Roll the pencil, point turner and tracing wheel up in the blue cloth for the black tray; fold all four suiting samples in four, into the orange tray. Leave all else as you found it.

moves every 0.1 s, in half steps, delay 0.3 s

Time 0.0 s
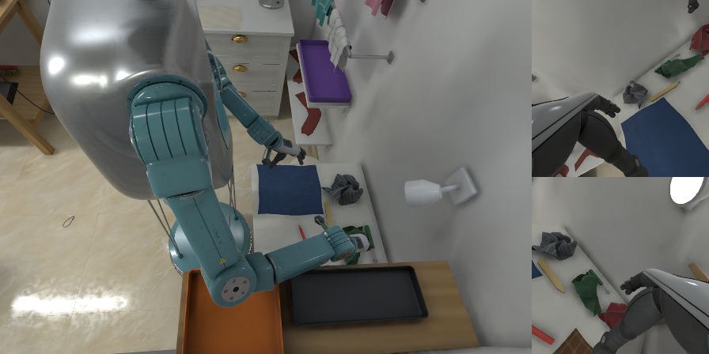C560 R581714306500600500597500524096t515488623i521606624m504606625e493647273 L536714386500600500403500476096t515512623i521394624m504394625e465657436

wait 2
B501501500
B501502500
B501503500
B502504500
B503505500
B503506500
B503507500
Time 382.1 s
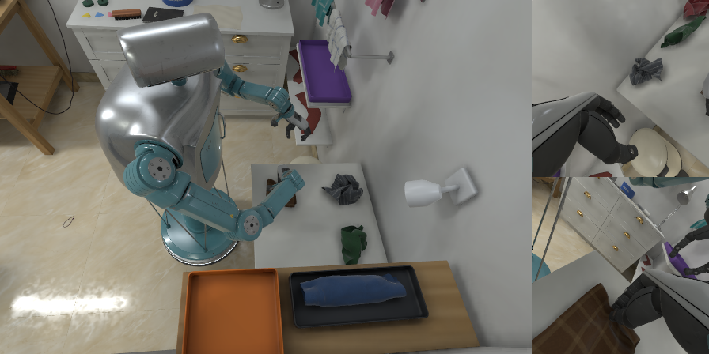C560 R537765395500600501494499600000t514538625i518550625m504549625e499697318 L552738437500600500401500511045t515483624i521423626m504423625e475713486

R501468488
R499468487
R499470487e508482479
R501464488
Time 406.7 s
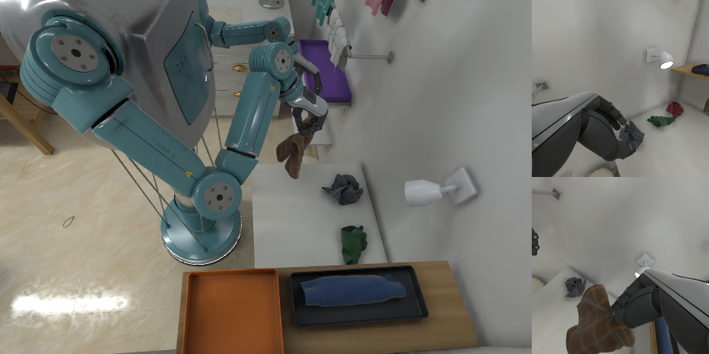C560 R537638364500600500599500489000t516538625i518551626m504548625e485624308 L545665420501578437400503502033t515477625i521429625m504429625e454648474

L488500473465496500500
L487500471466496502500
L487500471466496502500
L487500471465496500500
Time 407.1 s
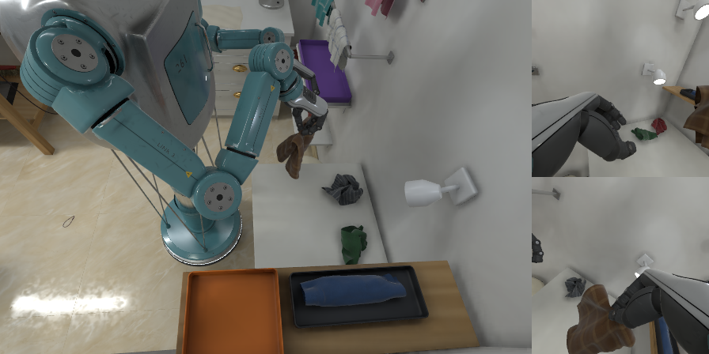C560 R537638364500600500599500489000t516538625i518551626m504548625e485624308 L543663413502559419400503499034t515478625i521429625m504429625e448649471

L487502471465498500500
L486502469463498501500e488500499
L488500468463496501500e490500498
L489502474468496501500e490502491
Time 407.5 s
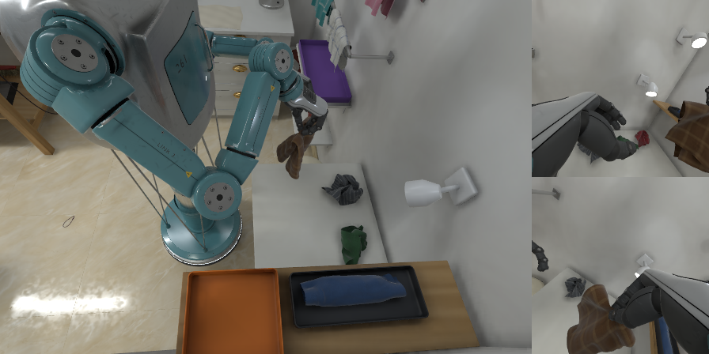C560 R536638364500600500599500489000t516538625i518551626m504548625e485624308 L540663406504537407400502496034t515478625i521429625m504429625e444649468

L493500484481498502500e493502490
L497500493492500501500e498500496
hold
hold
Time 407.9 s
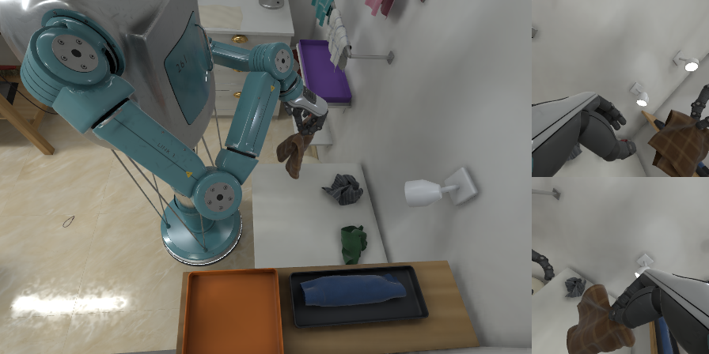C560 R536638364500600500599500489000t516538625i518551626m504548625e485624308 L538662401506516401400500494034t515478625i521429625m504429625e442650467

hold
hold
R500500500500488500500 L498498490499504498500
R500500500500474500500 L496498482497508497500e514500507
R500500500500468500500 L494496476495512498500e520500511
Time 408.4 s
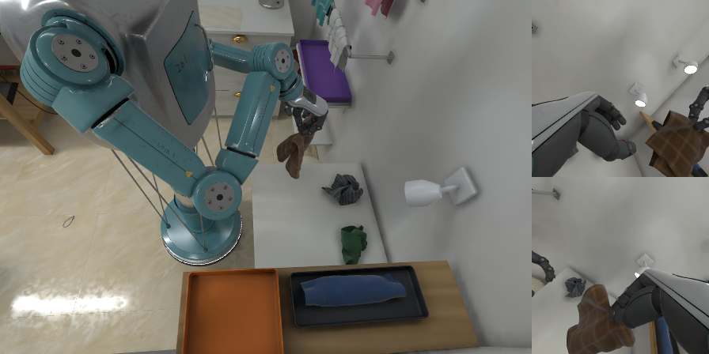C560 R537638364500600500599500489000t516538625i518551626m504548625e485624308 L538662401506515401400500494034t515478625i521429625m504429625e442650467

R502498499500468500500 L495498478495512498500e519500509
R501498502500468500500 L495496478497512497500
R500500500501468502500 L492496477497512497500
R500500500501470502500e495488474 L494496476495512498500
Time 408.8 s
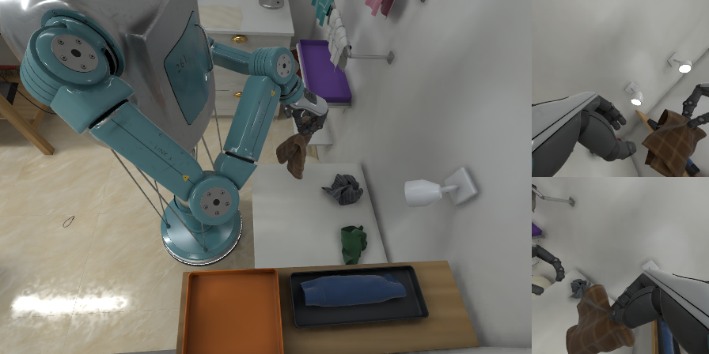C560 R537638364500600500600500507000t516538625i518551626m504548625e483623303 L537661397500512401400501500034t515478625i521429625m504429625e446650468

R500498500502470499500 L494496476495510498500
R500498500502468499500 L495496478497510497500
R500500500500468500500 L495496478497512497500e520500500
R500500500500468500500 L495496478495512498500e523500503
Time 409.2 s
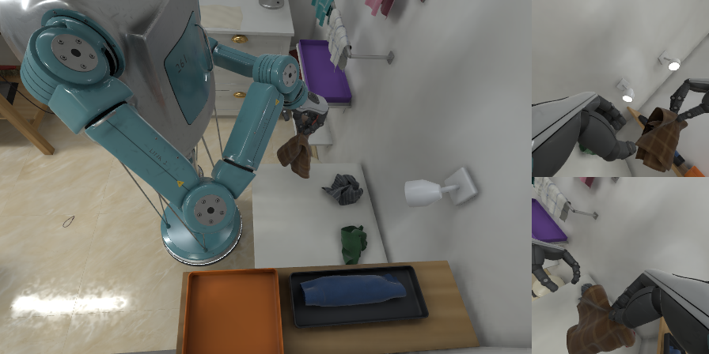C560 R537638364500600500596500529000t516538625i518551626m504548625e482621298 L535660392492509401400503508034t515478625i521429625m504429625e448650466

R501500502500470500500 L496498480495510498500e521500502
R500500500500482500500 L496498486497506497500
hold
hold
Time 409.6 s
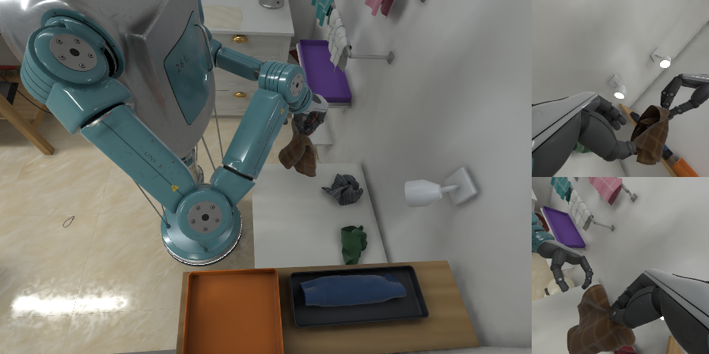C560 R537637364500600500586500551000t515538625i518551626m504548625e481619295 L534659388484506401401506516034t515478625i521429625m504429625e453650466

hold
hold
hold
hold
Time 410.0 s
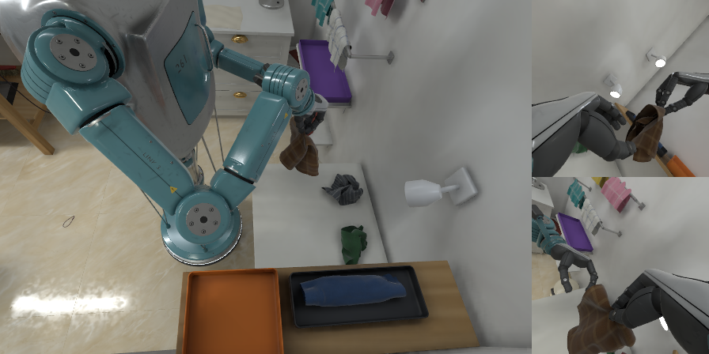C560 R537637364500600500583500555000t515538625i518551626m504548625e481619294 L533659386482505402402507518034t515478625i521429625m504429625e453650466

hold
hold
hold
hold
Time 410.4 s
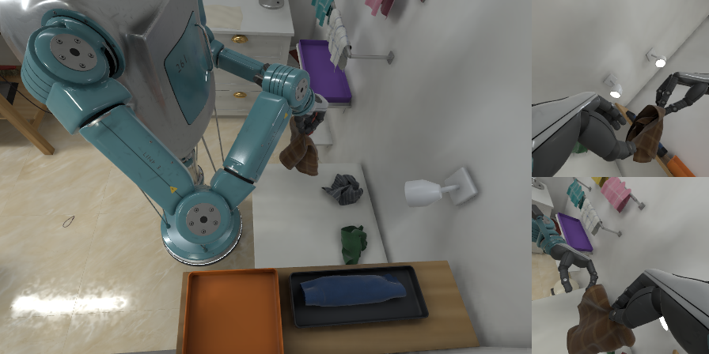C560 R537637364500600500583500555000t515538625i518551626m504548625e481619294 L533659386482505402402507518034t515478625i521429625m504429625e453650466

hold
hold
hold
hold
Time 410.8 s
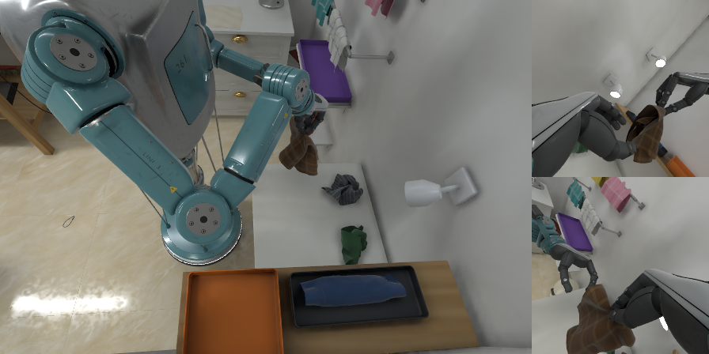C560 R537638364500600500583500555000t515538625i518551626m504548625e481619295 L533659386482505402402507518034t515478625i521429625m504429625e453650466

L495502485t500495500i500505500m500504500
L492504471e505500498
L488504464m500504500e510500502
L489504465t500495499i500502500m500501500
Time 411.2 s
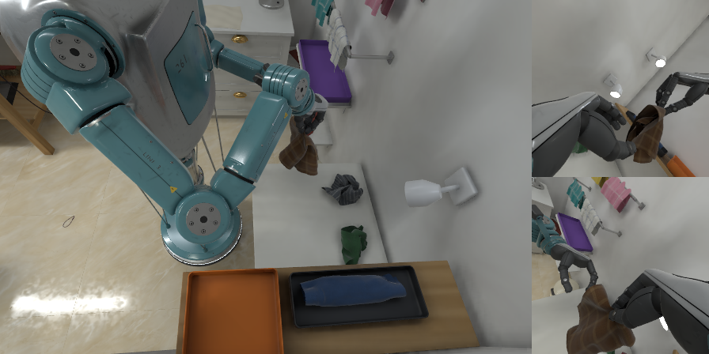C560 R537637364500600500583500555000t515538625i518551626m504548625e481619295 L533659385482505402402507518032t515477625i521430625m504429625e453651465

L492504471t500499500i501500500m500501500
L494502476
L496500480
L496500480t500501500e509500500
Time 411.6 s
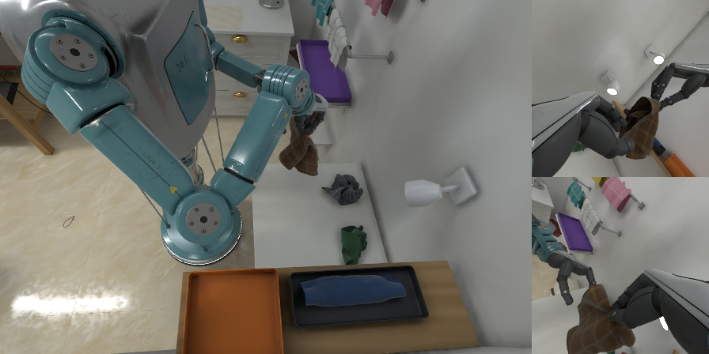C560 R537638364500600500583500555000t515538625i518551626m504548625e481619295 L531660378482505402402507518023t515471624i521434625m504433625e454651464

L496502482i499500500e513498505
L497502484e512498503
L500500489e506500499
Le502500499
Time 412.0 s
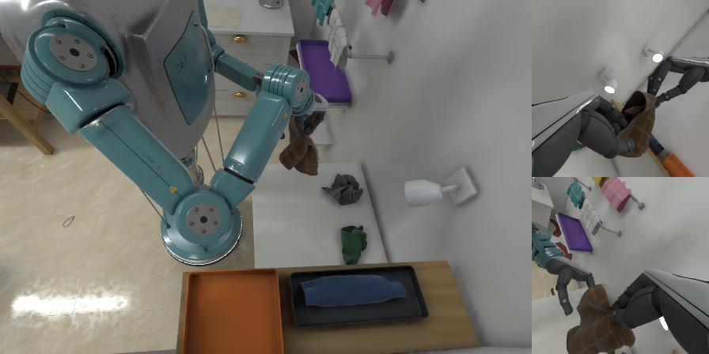C560 R537637364500600500583500555000t515538625i518551626m504548625e481619295 L530660374482505402402507518024t515472625i522434625m504433625e455651463

hold
hold
hold
hold
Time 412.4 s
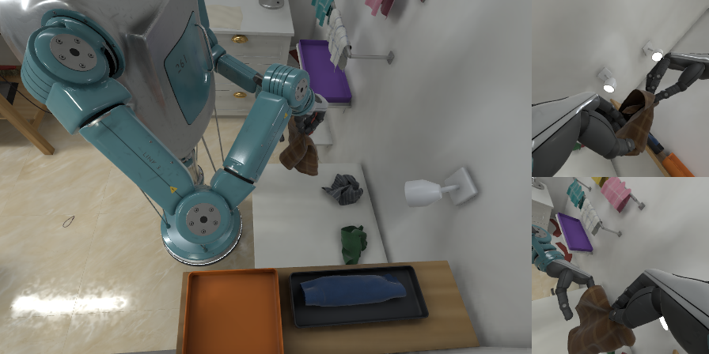C560 R537637364500600500583500555000t515538625i518551626m504548625e481619295 L530660373482505402402507518024t515473624i521434625m504433625e456651463

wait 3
Lt500495500i500505500m500504500
hold
Lt500495500i500505500m500504500
Lt500495500i500505500m500504500
Lt500495500i500505500m500504500
Lt500495500i500505500m500505500
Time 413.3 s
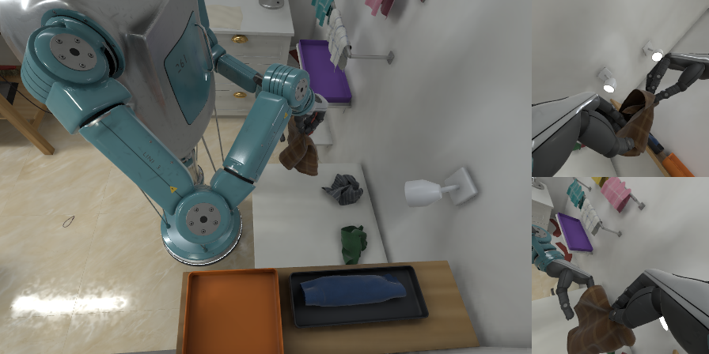C560 R537638364500600500583500555000t515538625i518551626m504548625e481619295 L530660373482505402402507518017t515469625i521438625m504437625e456651463

Lt500495500i500506500m500505500
Lt500495500i500506500m500505500
Lt500495500i500506500m500505500
Lt500495500i500506499m500505500
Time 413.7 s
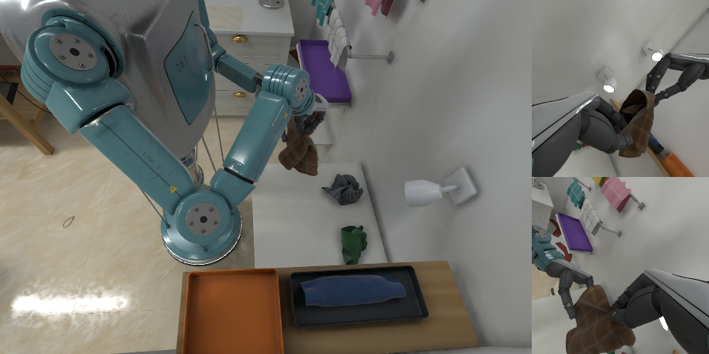C560 R537637364500600500583500555000t515538625i518551626m504548625e481619295 L530660373482505402402507518006t515463625i521443626m504442625e456651463

Lt500493499i500507498m500505500
Lt500493499m500505500
Lt500497499i500504499m500506500
Lt500492497i499507498m500501499
